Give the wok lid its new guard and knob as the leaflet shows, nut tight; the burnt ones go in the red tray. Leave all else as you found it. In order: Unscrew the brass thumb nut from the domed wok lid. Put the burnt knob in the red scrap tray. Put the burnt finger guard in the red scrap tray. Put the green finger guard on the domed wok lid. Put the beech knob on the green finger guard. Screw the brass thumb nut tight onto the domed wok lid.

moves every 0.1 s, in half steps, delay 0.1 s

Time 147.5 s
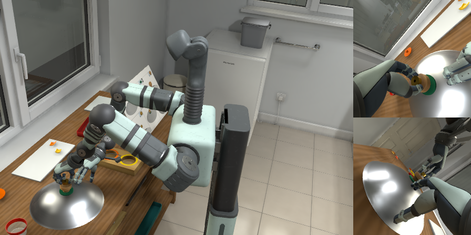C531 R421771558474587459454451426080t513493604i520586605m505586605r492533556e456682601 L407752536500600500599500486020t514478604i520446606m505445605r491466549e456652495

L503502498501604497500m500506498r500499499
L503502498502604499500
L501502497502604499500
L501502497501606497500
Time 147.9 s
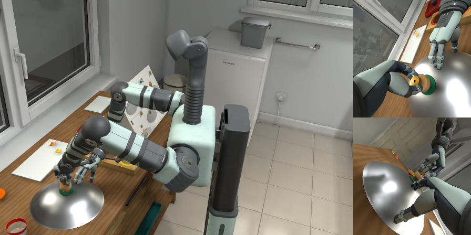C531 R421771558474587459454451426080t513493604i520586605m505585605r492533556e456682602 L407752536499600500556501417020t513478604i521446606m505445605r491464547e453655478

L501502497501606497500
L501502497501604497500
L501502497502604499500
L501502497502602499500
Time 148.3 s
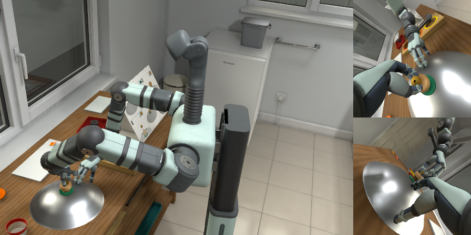C531 R421771558474587459454451426080t513493604i520586605m505586605r492533556e456682601 L407752536500600500482500402020t513478605i521446606m505445605r491464547e448666482

L501502497500594500500
L501502497500582500500t501492498i499506498m500504499
L499502496499548498500t500497499i499502499m500501499
L499500496499510498500t500501500i500499500m500499500
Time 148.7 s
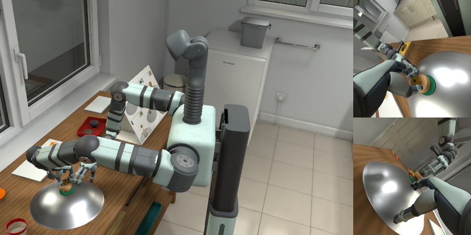C531 R421771558474587459454451426080t513493604i520586605m505586605r492533556e456682601 L407752536500600501430500428020t513478605i521446606m505445605r491464547e446678489

L501500497500466500500
L501500497498432501500t500501500
L501500497498412501500t500501500i500499500m500499500
L502500499498402501500t500503500i500497500m500497500e519430450
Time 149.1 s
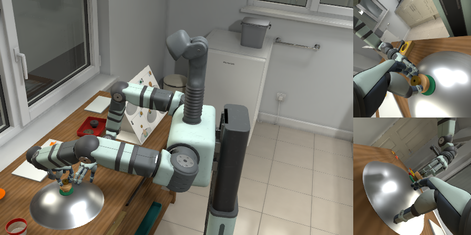C531 R421771558474587459454451426080t513493604i520586605m505586605r492533556e456682601 L407752536500600500449500414023t513480605i521444606m505443606r491464547e447669484

L502498499500396500500t500506500i499492499m500494499r500501502
L502498499500396500500t500506500i499491499m500493499r500501504
L500498500498396501500t500503500i499494500m500496500r500502505
Rm500487501 L500498500499398503500i500498500r500501505
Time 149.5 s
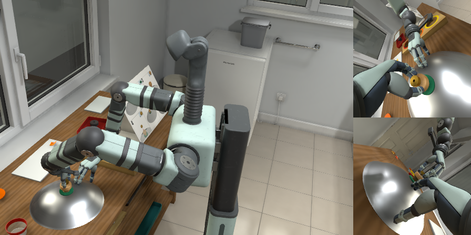C531 R421771558474587459454451426080t513493604i520586605m505585605r492533556e456682601 L407752536501600500513500401034t513484605i520438605m505438605r492465549e451660477

L501498502499398503500i500501500r500500504
L500500500499398503500r500500503
L498498501499398503500
L498498501498396501500
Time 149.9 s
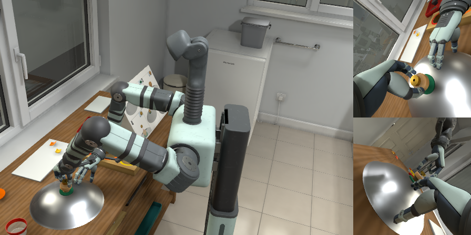C531 R421771558474587459454451426080t513493604i520586605m505585605r492533556e456682601 L408752536500600500583500444036t513485605i520436605m505436605r492466555e455651485

L498498501498398501500
L498498501499396503500
L498500501499398503500
L500502500498398501500t500498500i500502500m500502500
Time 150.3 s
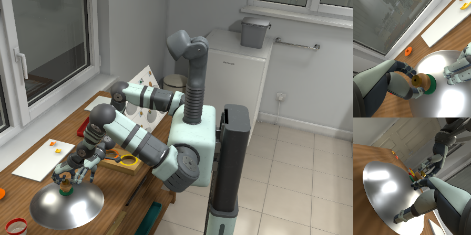C531 R421771558474587459454451426080t513493604i520586605m505586605r492533556e456682601 L407752536500600500600500506036t513485605i520436605m505436605r492466555e457653500

L500502500498404501500t500495500i500505500m500505500
L501502502500418500500i500505500m500505500
Rm500487502 L503502501500448500500t500495500i500505500m500505500
Lt500496500i500505500m500505500
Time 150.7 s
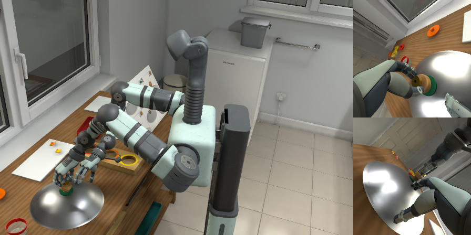C531 R421771558474587459454451426080t513493604i520586605m505586605r492533556e456682601 L407752536500600500570500571028t513481605i520441605m505441605r492466555e459664517

R504514499 Lt500496500i500505500m500505500
Lt500495500i500505500m500505500
L501500497500506500500t500498499i499501499m500501499
Rm500486501 L501500497500534500500t500493498i499503499m500502499r500500499
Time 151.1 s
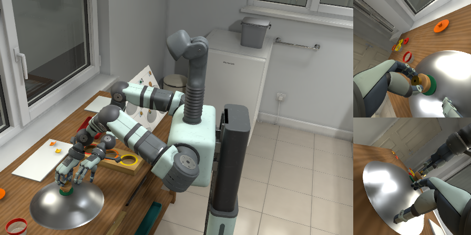C531 R421771558474587459454451426080t513493604i520586605m505586605r492533556e456682601 L408752536500600500568500574022t513479605i520445606m505445606r492466555e459665518

L502500499502566499500t500489497i499504499m500504498r500500497
L502498499501588497500t500488497i499505499
L501498497501598497500t500488497i499506498m500505498e488456419
L501498497502602499500m500506498r500500498
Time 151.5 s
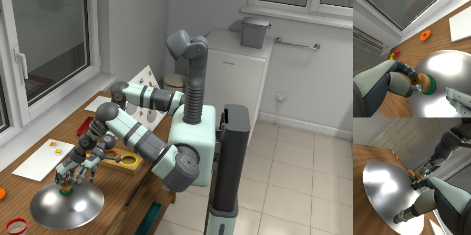C531 R421771558474587459454451426080t513493604i520586605m506586605r492533556e456682601 L408752536500600500592500540020t514478604i520444605m505445605r492466553e458657509

L502500496502604499500r500500498
L503500498502604499500r500500498
L503500498502604499500
L502500496501602497500t499490498r500500498
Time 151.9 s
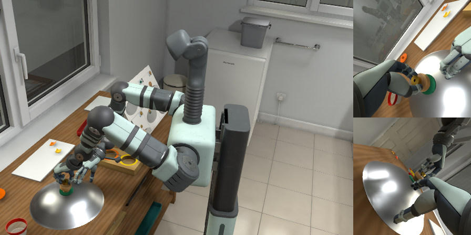C531 R421771558474587459454451426080t513493604i520586605m506586605r492533556e456682602 L407752536500600499594500467020t514477604i520444605m505445605r492466551e456651490

L501500497501602497500
L501500497501606497500
Rm499486501 L501500497503606498500r500499498
L501502497503606498500
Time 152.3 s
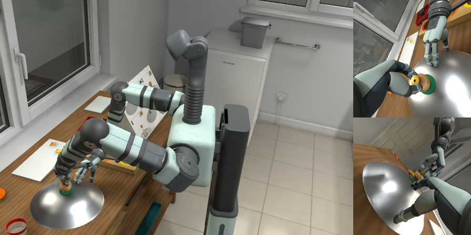C531 R421771558474587459454451426080t513493604i520586605m506586605r492533556e456682602 L407752536499600499547500412020t513477605i520444605m505444605r492466549e453655478

L499502496502604499500
L499500496499604498500
L501500497499602498500t500490497r500499500
L501502497500596500500
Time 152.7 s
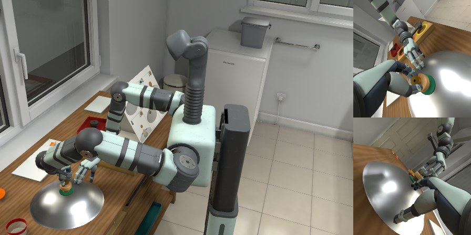C531 R421771558474587459454451426080t513493604i520586605m505586605r492533556e456682601 L407752536500600500464500407020t513477605i520444605m505444605r492465547e447670484

L501500497502580499500t500493498i500505499m500505498
L501500497499546498500t500497500i500502500m500502500
Rm500486502 L501500497499510498500t500501500i500499500m500499500r500501500
L502500496500468500500
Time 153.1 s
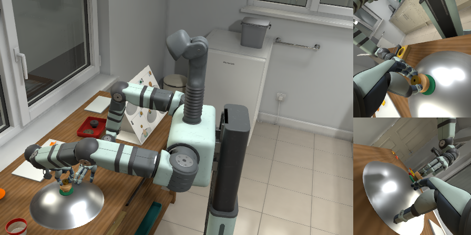C531 R421771558474587459454451426080t513493604i520586605m505586605r492533556e456682601 L407752536500600500426500433021t513477604i520444605m505444606r492464547e446680490

L502500496500434500500t500501500i500499500m500499500
L502500499498410501500t500501500m500499500e514426454
L502500499498400501500t500503500i499497500m500497500
L502498499498398501500t500506500i499493500m500493499r500500502
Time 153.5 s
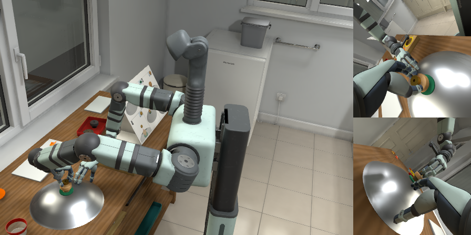C531 R421771558474587459454451426080t513493604i520586605m505586605r492533556e456682602 L407752536500600500458500409024t513479605i520442605m505442606r492465547e447670484

L502498499500398500500t500506500i500494500m500495500r500501505
L500500500499398503500i500497500m500497500r500500506
Rm499486501 L500500500499398503500r500501505
L500498500499398503500r500500503
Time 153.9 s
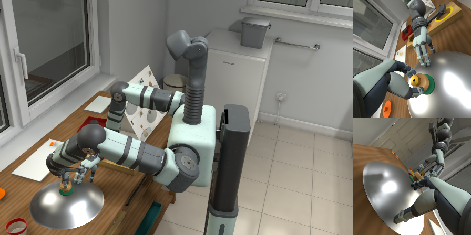C531 R421771558474587459454451426080t513493604i520586605m505586605r492533556e456682602 L407752536500600500531500405036t513484605i520436605m505436606r492466552e452657477

L500498500499398503500r500500502
L498498501499398503500
Rm500487501 L499498503498398501500r500500501
L498498501498398501500
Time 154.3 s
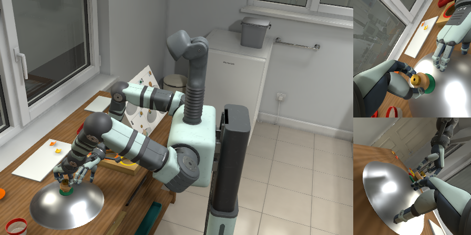C531 R421771558474587459454451426080t513493604i520586605m505585605r492533556e456682602 L408752536500600500588500452036t513485605i520436605m505436606r492466555e455651485

L497498502499396503500
L498500501499396503500
L500502500498396501500t500498500i500502500m500502500
L500502500500404500500t500495500i500505500m500506500
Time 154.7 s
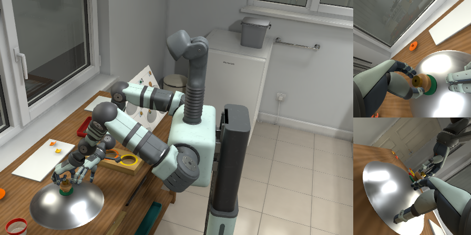C531 R421771558474587459454451426080t513493604i520586605m505586605r492533556e456682601 L407752536500600500594500533036t513485605i520436605m505436606r492466555e458657509

L501502502500416500500t500495500i500505500
L503502501500448500500t500495500i500505500m500506500
Lt500495500i500505500m500506500
L501500497500498500500t500495500i500505500m500506500
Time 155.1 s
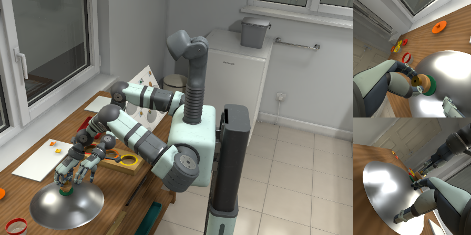C531 R421771558474587459454451426080t513493604i520586605m505586605r492533556e456682601 L407752536500600500568500573025t513480605i520442605m505443606r492466555e459664518

L501500497t500500499i500506500m500506500
L501500497500506500500t500497499i500502499m500502499
L501500497500534500500t500492498i500503499m500503498r500500499e491482472
L500500500500566500500t501486497i499504498m500504497r500500497
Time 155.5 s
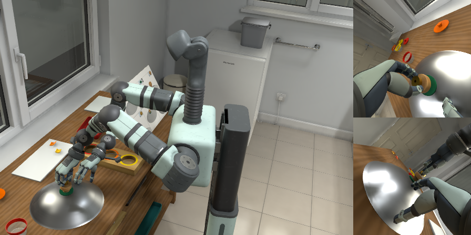C531 R421771558474587459454451426080t513493604i520586605m505586605r492533556e456682601 L407752536500600500571500570022t513480604i520445606m505446606r492466555e459662516

L502500499502588499500m500505498
L501498497502598499500i499505499m500506498
L502498499501602497500t500488497r500500498
L502500499501602497500r500500498
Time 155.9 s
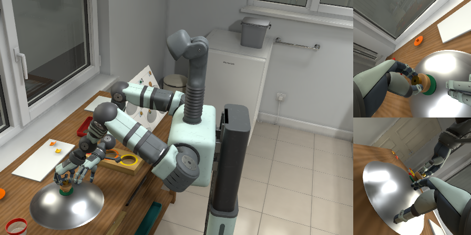C531 R421771558474587459454451426080t513493604i520586605m505586605r492533556e456682601 L407752536500600500599500513020t514478604i520445605m505445606r492466552e457653500

L502500499502602499500t499489497r500500498
L503500498502602499500
L503502498502604499500i499506498r500500498
L502502499501606497500
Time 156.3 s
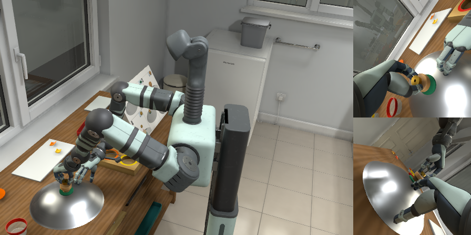C531 R421771558474587459454451426080t513493604i520586605m505586605r492533556e456682602 L407752536499600499587500451020t514477604i520444606m505445606r492466550e455651486

L501502497501604497500
L501502497501604497500r500499498
L501500497501604497500
L501500497501604497500
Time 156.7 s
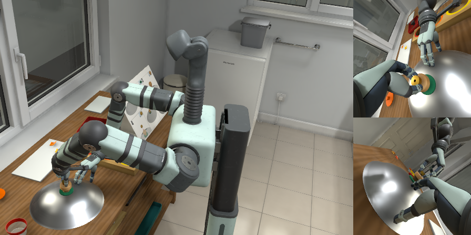C531 R421771558474587459454451426080t513493604i520586605m505586605r492533556e456682602 L407752536499600500529500404020t513477604i520445605m505445606r492466549e452657478

L501502497502604499500
L501502497502602499500r500499499
L501500497500594500500
L501500497499580498500t499492498i500505499m500506498r500499500
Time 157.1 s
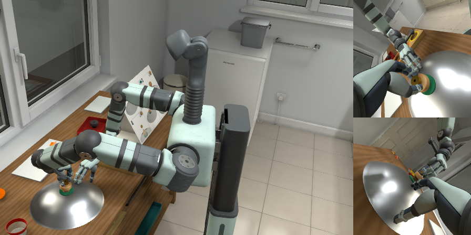C531 R421771558474587459454451426080t513493604i520586605m505586605r492533556e456682601 L407752536500600501455500411020t513477604i520444605m505445606r492465547e447670484

L501502497499546498500t500497500i500502500m500502500r500500501
L502502496500510500500t500501500i499500500m500499500r500501501
L502500496500468500500i499499500
L502500496499432498500t500501500m500499500
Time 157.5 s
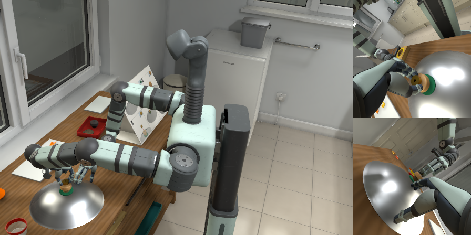C531 R421771558474587459454451426080t513493604i520586605m505586605r492533556e456682601 L407752536499600501427500431022t513478605i520443606m505444606r492465548e446678488

Rm500486501 L501500497499408498500t500501500i500499500m500499500e514428454
L501500497498400501500t500503500i500497500m500498500
L502498499498398501500t500506500i500493500m500492499r500501502
L502498499498396501500m500493499r500501505e523444467
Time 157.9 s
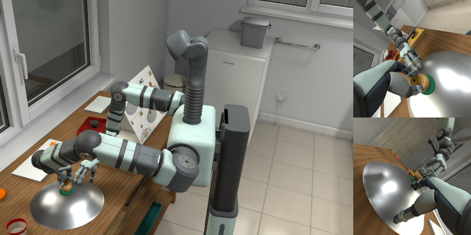C531 R421771558474587459454451426080t513493604i520586605m505586605r492533556e456682602 L407752536500600500484500401027t513480604i520441606m505441606r492465548e450662480

L500498500499396503500i500497500m500496499
L500498500499398503500r500500505
L500498500499398503500m500501500
L501500502499398503500
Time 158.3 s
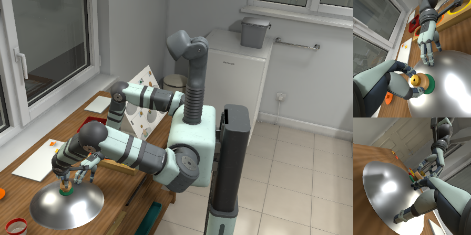C531 R421771558474587459454451426080t513493604i520586605m505585605r492533556e456682602 L407752536500600500557500418036t513485604i520436606m506436605r492466553e454653479

L499498503499398503500r500500501
L498498501498398501500r500500501
L498498501498396501500
Rm500487502 L498500501499396503500
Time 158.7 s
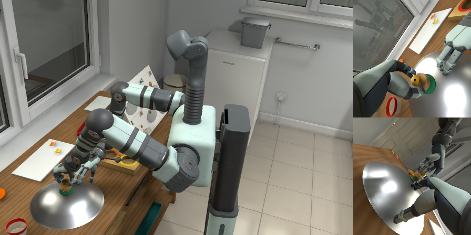C531 R421771558474587459454451426080t513493604i520586605m505585605r492533556e456682601 L408752536500600500595500469036t513485604i520436606m506436605r492466555e456651490

L498500501499396503500
L500500500498398501500t499498500i500503500m500502500
L500502500500404500500t499495500i500506500m500505500
L502502499500418500500i500506500m500505500
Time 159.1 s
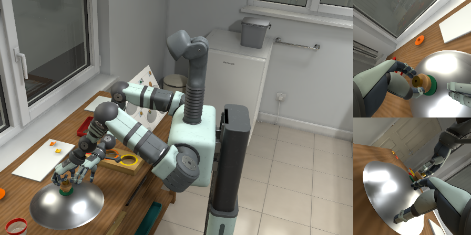C531 R421771558474587459454451426080t513493604i520586605m505586605r492533556e456682601 L407752536500600500591500542035t513485604i520437606m506437605r492466555e458657509

L502502499500450500500t500495500i500506500m500505500
Lt500496500i500506500m500505500
Rm499485501 L501500497500498500500t500496500i500506500m500505500
L501500497t500501500i500502500m500505500
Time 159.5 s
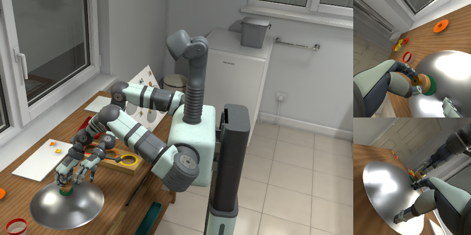C531 R421771558474587459454451426080t513493604i520586605m506586605r492533556e456682601 L407752536500600500568500573023t512480605i520445606m505444605r492466555e459664518

L502500499500506500500i500501499m500505500
L502500499500534500500t501494499i500505499m500501499
L500500500500566500500t501489498i499507498m500502498r500500498e489462449
L502500499502588499500m500503498
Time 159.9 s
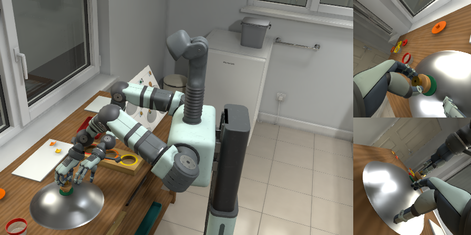C531 R421771558474587458454451426080t513493604i520586605m505586605r492533556e456682601 L407752536500600500579500561021t513480605i520446606m505446606r492466555e458660513

L502500499501598497500t500491498r500500497
L502500499501600497500t500491498m500504499
L503500498502602499500t500490498i499508498r500500498
L503500498502604499500t500489497m500505498r500500498
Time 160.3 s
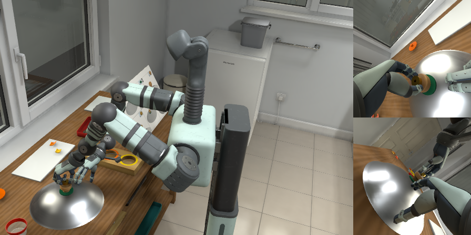C531 R421771558474587459454451426080t513493604i520586605m505586605r492533556e456682601 L407752536500600499600500495020t513478605i520446606m506445605r492466552e456652495

L503502498501604497500i499509498m499506498r500500498
L503502498501604497500r500500498
L503502498501604497500r500500498
L502502496501606497500
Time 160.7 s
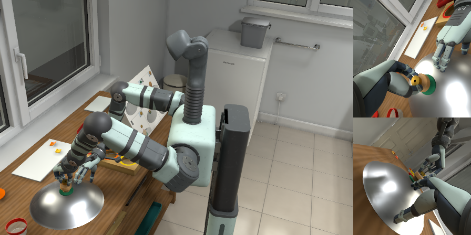C531 R421771558474587459454451426080t513493604i520586605m505586605r492533556e456682602 L407752536499600500576500435020t513478604i521446606m505445605r492466550e455652482

L502502496501604497500
L502502496501604497500i498509497r500499498
L502502496501606497500
L501502494501606497500
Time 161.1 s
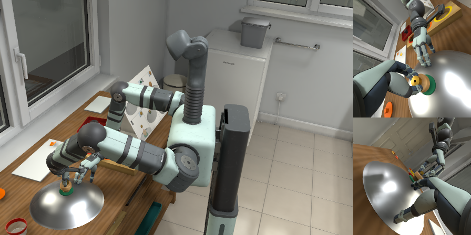C531 R421771558474587459454451426080t513493604i520586605m505586605r492533556e456682602 L407752536499600500511500401020t512478604i520446606m504446605r492466548e451659479

L499502496501602497500
L499502496500594500500m501505498r500499500
L499502496500580500500t500492498i499507498m501504498
L499502496499548498500t500497500i500502500m500501500
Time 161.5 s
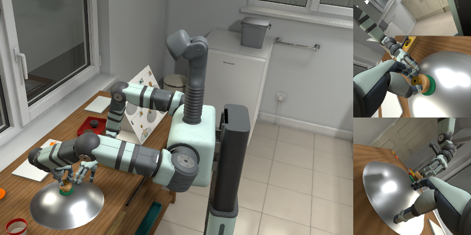C531 R421771558474587459454451426080t513493604i520586605m505586605r492533556e456682601 L407752536500600501441500419020t512478604i520446606m505446605r492465547e446674487

L499500496499512498500t500501500i500499500m499500500r500501500
L499500496500466500500m499500500r500501500
L499502496498432501500t500501500m500499500
L501500497498410501500t500501500i500499500e514426454
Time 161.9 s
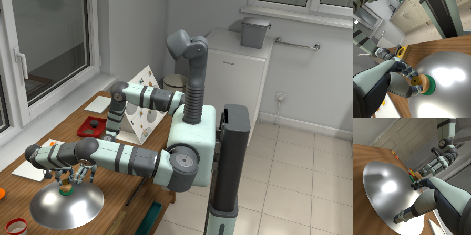C531 R421771558474587459454451426080t513493604i520586605m505586605r492533556e456682601 L407752536500600501436501423023t512479604i520444606m504444606r492465547e446674486

L499500498498398501500t500503500i499497500m500498500
L499498498498394501500t500506500i499492499m500494499r500501502
L502498499498396501500i499491499m500492499r500501505
L502498499500396500500t501503500i500494499m501495500r500500506
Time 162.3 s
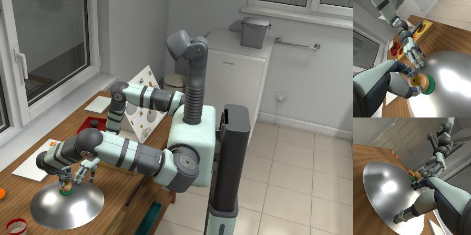C531 R421771558474587459454451426080t513493604i520586605m505585605r492533556e456682602 L407752536500600500503500400031t512483604i519439606m504439605r492466548e451660478

L502500499499396503500i500499500r500500505
L500500500499398503500r500500504
L501498502499398503500m500501500
Rm500487501 L499498503498398501500
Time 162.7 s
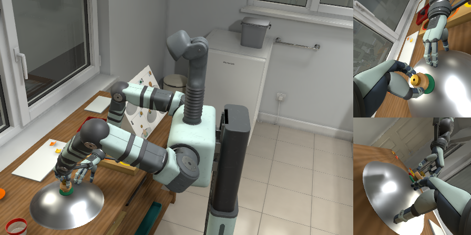C531 R421771558474587459454451426080t513493604i520586605m505585605r492533556e456682602 L408752536500600500564500423037t513485604i519436605m505436605r492466554e454653479

L498498501498398501500e508496582
L498498501499398503500
L498500501499396503500
L498500501498396501500
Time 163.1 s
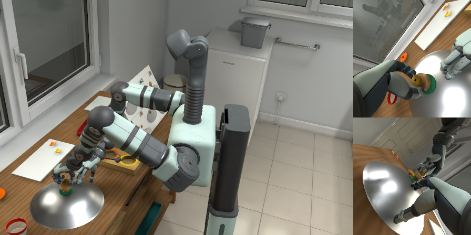C531 R421771558474587459454451426080t513493604i520586605m505586605r492533556e456682601 L407752536500600500599500487036t513485604i519436605m505436605r492466555e456651495

L500500500498398501500t500498500i501502500m500502500
L500502500498404501500t500495500i501505500m500505500
L503502501500418500500i500505500m500505500
L503502501500450500500t500496500i500506500m500505500
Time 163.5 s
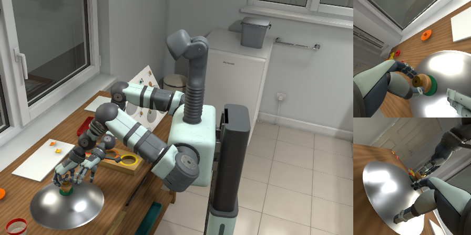C531 R421771558474587459454451426080t513493604i520586605m505586605r492533556e456682601 L407752536500600500582500557033t513483604i520438605m505438605r492466555e458660513

Lt500496500i500506500m500505500
L501500497500496500500t500496500i500506500m500505500
Lt500498500i500506500m500505500
Lt500501500i500501500m500506500
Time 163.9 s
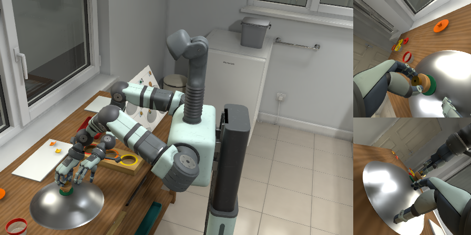C531 R421771558474587459454451426080t513493604i520586605m505586605r492533556e456682601 L407752536500600500568500574023t513480605i520444606m505444606r492466555e459665518

L502500499500506500500t500495499i499503499m500502499
L502500499500534500500t501490498i499504498m500503498r500500498
Rm500486502 L502500499500566500500t501489498
L502500499502588499500t500491498r500500497
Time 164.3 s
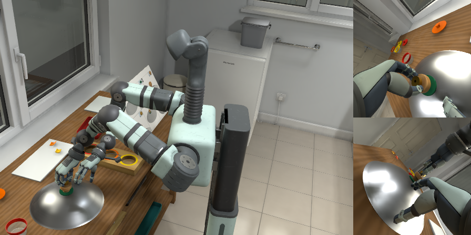C531 R421771558474587459454451426080t513493604i520586605m505586605r492533556e456682601 L407752536500600499579500562021t513479605i520446605m505446605r492466554e458660513

L502500499501598497500i499505499
L502500499501602497500r500500498
L502500499502602499500t499491498i499507499m500505498r500500498e487476400
L502500499503604498500t499490498i499507498r500500498
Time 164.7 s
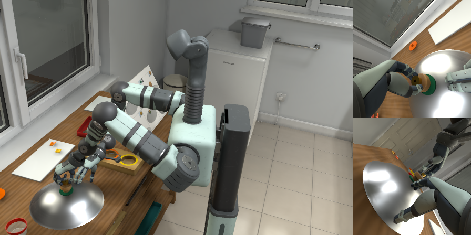C531 R421771558474587459454451426080t513493604i520586605m506586605r492533556e456682602 L407752536500600499600500495020t514478604i520445606m505445605r492466552e457651496

Rm499486501 L503500498501604497500i499508498m500506498r500500498
L503500498501604497500t500489497i499507498r500500498
L503502498501604497500r500499498
L503502498503604498500r500499498
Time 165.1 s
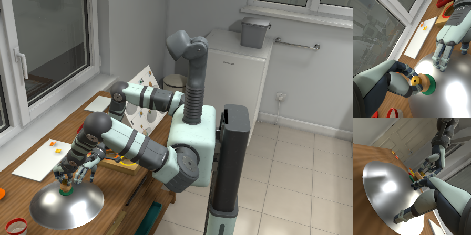C531 R421771558474587459454451426080t513493604i520586605m505586605r492533556e456682602 L407752536500600500570500428020t513477604i520445606m505445606r492466549e454653480

L502502499502606499500
L501502497501604497500
L501502497501604497500r500499499
L501502497502604499500
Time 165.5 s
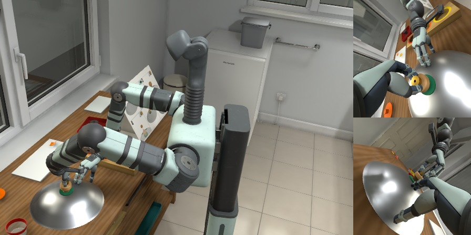C531 R421771558474587459454451426080t513493604i520586605m505585605r492533556e456682602 L407752536500600500501500400020t512478604i520445606m505445606r492465548e450663480

L502502496500602500500
L502500496500596500500
L501500497499582498500t501492498i499505498m500505498
L501502497499546498500t500497499i500502499m500502499
